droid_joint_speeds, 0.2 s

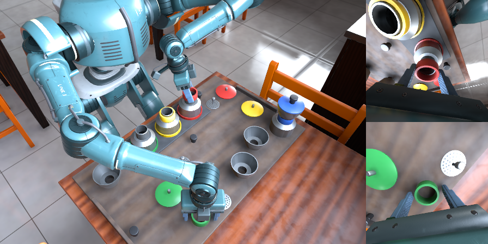R joints 83 18 -99 51 -88 78 -102, 605 -163 29, 0 0 -100, 71 71 0, 73. L joints 108 25 -112 138 -96 85 -24, 293 118 114, 20 22 -96, -71 70 1, 54. Torso joints 333. Base. Camera 785 -415 793, -46 46 -76, 71 70 0

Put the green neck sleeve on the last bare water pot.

[0.00, 0.00, 0.00, 0.00, 0.00, 0.00, 0.00, 0.69, -0.12, -0.05, -0.12, -0.02, -0.20, -0.04, 0.07, 0.60, 0.000, 0.000, 0.000, 0.00]
